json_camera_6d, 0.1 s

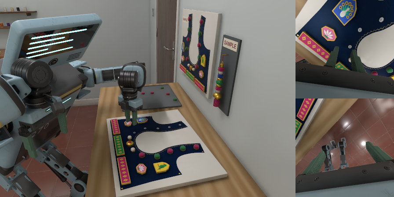R -288 123 614, 1 90 43, -36 41 -84, 110. L -76 104 975, 2 90 43, 75 27 -60, 33. Base. Camera 590, -1 -90 -43
{"right": {"position": [-0.288, 0.123, 0.614], "rotation": [0.934, 0.142, -0.329, -0.358, 0.408, -0.840], "gripper": 0.110}, "left": {"position": [-0.076, 0.104, 0.975], "rotation": [0.657, -0.335, 0.676, 0.754, 0.271, -0.598], "gripper": 0.033}, "base": [0.000, 0.000, 0.000]}

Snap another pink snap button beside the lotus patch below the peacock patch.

{"right": {"position": [-0.288, 0.123, 0.615], "rotation": [0.934, 0.142, -0.329, -0.358, 0.407, -0.840], "gripper": 0.110}, "left": {"position": [-0.071, 0.082, 1.021], "rotation": [0.657, -0.336, 0.675, 0.754, 0.275, -0.596], "gripper": 0.033}, "base": [0.000, 0.000, 0.000]}
